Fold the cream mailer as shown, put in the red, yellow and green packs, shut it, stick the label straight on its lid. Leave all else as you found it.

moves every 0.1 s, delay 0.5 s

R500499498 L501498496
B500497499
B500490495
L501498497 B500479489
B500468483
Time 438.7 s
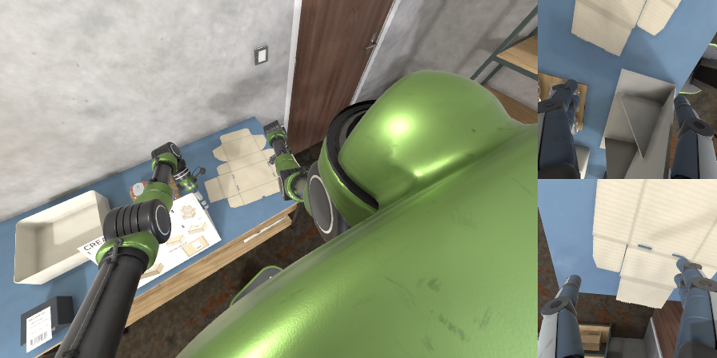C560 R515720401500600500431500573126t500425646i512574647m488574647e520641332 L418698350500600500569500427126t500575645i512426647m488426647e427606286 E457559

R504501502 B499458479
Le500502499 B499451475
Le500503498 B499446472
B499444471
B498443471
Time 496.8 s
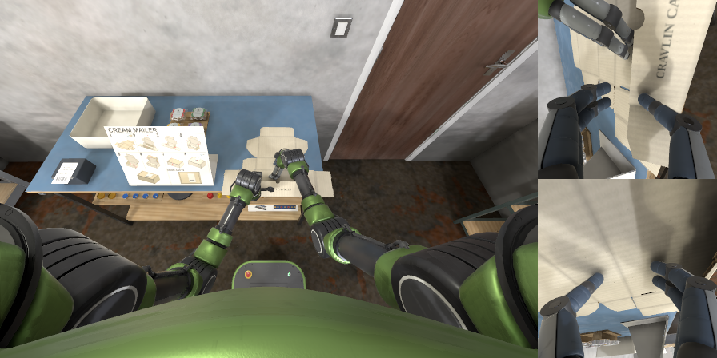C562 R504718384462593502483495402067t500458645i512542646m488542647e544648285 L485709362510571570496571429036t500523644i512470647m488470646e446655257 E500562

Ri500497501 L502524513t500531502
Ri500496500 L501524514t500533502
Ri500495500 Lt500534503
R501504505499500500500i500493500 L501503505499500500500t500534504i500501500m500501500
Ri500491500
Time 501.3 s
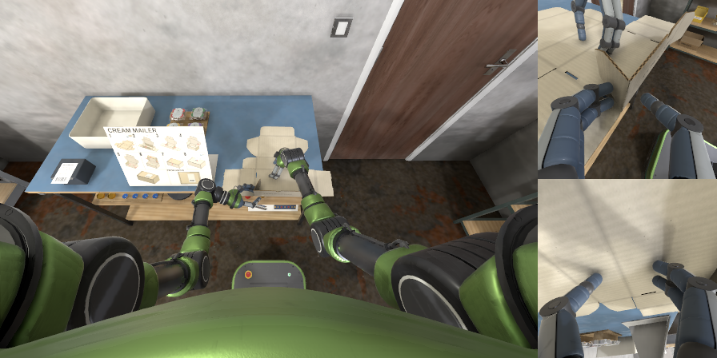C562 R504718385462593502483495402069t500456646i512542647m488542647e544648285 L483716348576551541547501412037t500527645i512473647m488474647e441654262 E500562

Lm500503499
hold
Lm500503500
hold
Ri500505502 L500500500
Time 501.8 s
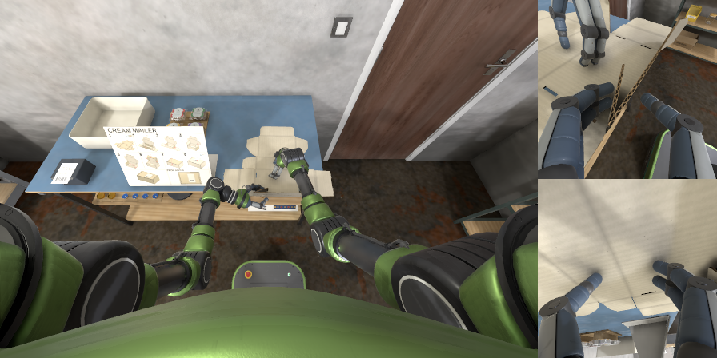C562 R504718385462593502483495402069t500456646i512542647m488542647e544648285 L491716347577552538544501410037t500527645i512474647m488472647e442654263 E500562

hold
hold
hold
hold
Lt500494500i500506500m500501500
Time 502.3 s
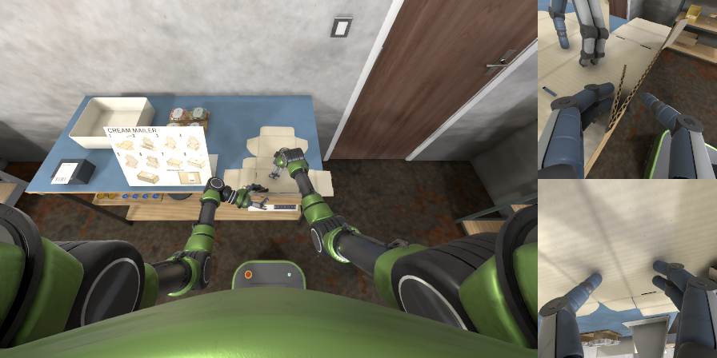C562 R504718385462593502483495402070t500456646i512542646m488542647e544648285 L491716347577552538544501410036t500527645i512474646m488474647e442654263 E500562

Lt500496500i500502500
Lt500493498i500505499m500507498
Lt500487495i500509497m500514496
Lt500480491i500516495m500520494
Ri500506501 Li500513495m500516495
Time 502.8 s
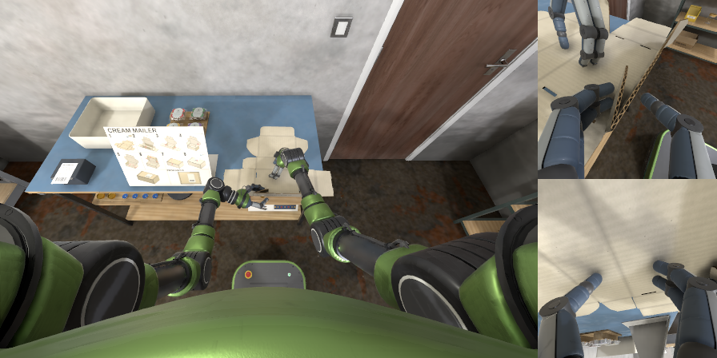C562 R504718385462593502483495402070t500456646i512543646m488542647e544648285 L491716347577552538544501410036t500527645i512474646m488474647e442654262 E500562

Lt500487495i500513496m500516495
Lt500490497m500518494
Rt500492500
Lt500489496i500509497m500519493
Ri500505502
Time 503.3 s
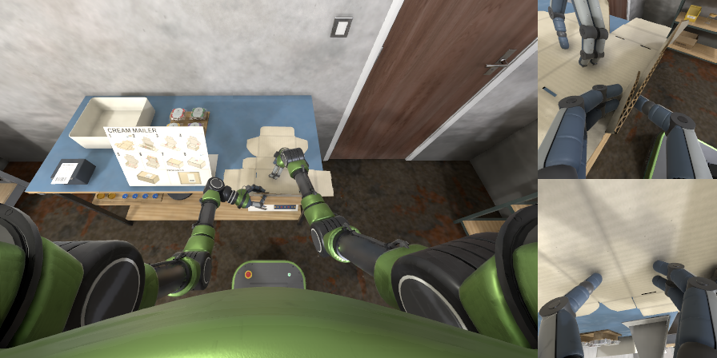C562 R504718385462593502483495402070t500456646i512543646m488542647e544648285 L491716347577551538544501410008t500510640i512488643m488482645e442654262 E500562

Lt500490496m500518493
Lt500491497i500508498m500517494
Lt500492497i500507497m500516494
Lt500493498i500506498m500515495
Lt500495498i500505498m500514495
Ri500505503 Lt500496499i500504499m500513496
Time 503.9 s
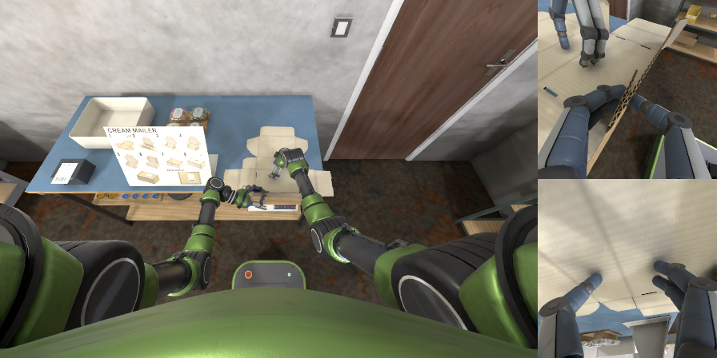C562 R504718385462593503483496402070t500456645i512543646m488542647e544648285 L491716347577551538544501410005t500509641i512490643m488483645e442654262 E500562

Lt500497500i500503499m500512496
Rt500492500 Lt500498500i500502499m500511496
Lt500499500
Ri500506502 Li500501499m500509497
Lt500499500i500501500m500504499
Lt500501500i500499500m500499500
Rt500493500 Lt500502500i500498500m500498500
Lt500503500i500497500m500497500
Lt500504500i500496500m500497500
Lt500513502i500488502m500490500
Lt500522503i500479502m500480500
Rt500494500 Lt500526503i500475502m500474499
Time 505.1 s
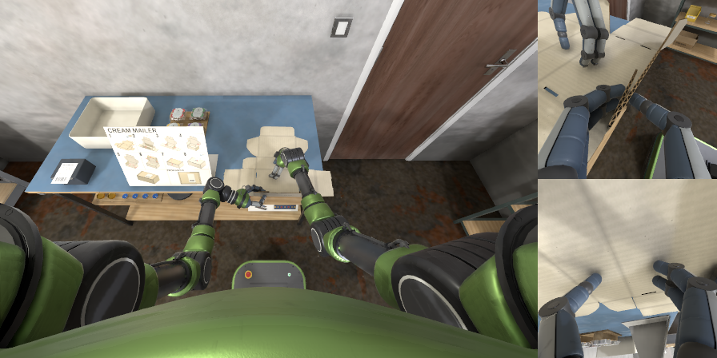C562 R504718385462593502483495402070t500455645i512543647m488542647e544648285 L491716347577551538544501410008t500511642i512489644m488482647e442654262 E500562

Lt500520501i500479500m500484499
Li500486500m500494500
Li500495500m500501500
Rt500494501
Lt500501500i500502500
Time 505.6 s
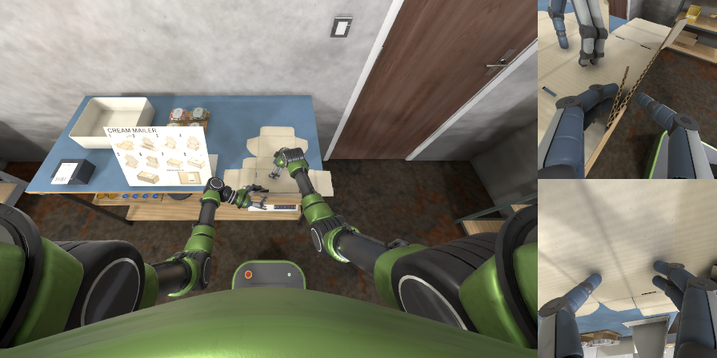C562 R504718385462593502483495402070t500455645i512543647m488542647e544648285 L491716347577552538544501410025t500520644i512480645m488474647e442654262 E500562

hold
hold
L499501501
L495500501500499500500
Rt500494500 L488499502499498501500
L476497502499496501500
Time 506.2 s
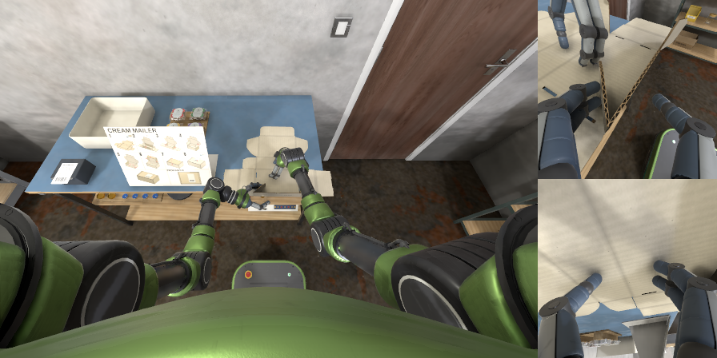C562 R504718385462593502483495402070t500456646i512543647m488542647e544648285 L491716347577552538544501410070t500544645i512456647m488456646e442654262 E500562

L464495503498494501500
R500511495 L458495505501496503500
R500505496 L459495508505501507500
R500498494 L466495511511509512500
R500491492499500500500t500496500 L473495514516515517500
R500490482 L479494517520519520500
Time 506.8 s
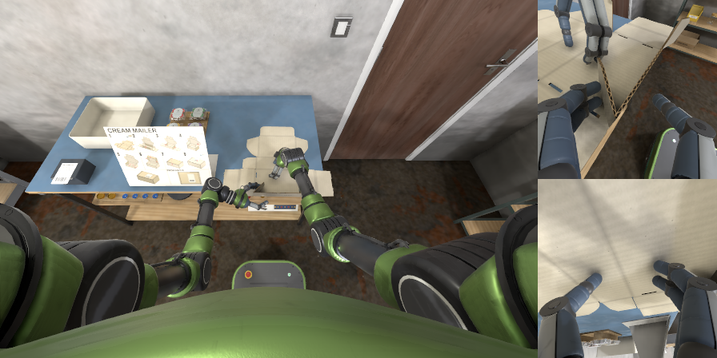C562 R504718385462593502483495402070t500456646i512543647m488542647e543648285 L488715347576552539546501411070t500544645i512457647m488457646e442655261 E500562

R500490472t500502500i500500499 L483493518522521521500
R500495459499501501500t500504500i500496498 L487492520522521521500
R500499452498501500500t500505500i500495498 L489492523523521521500
R500501456i500497499 L492492526522521521500
R500502464 L493491529523521521500
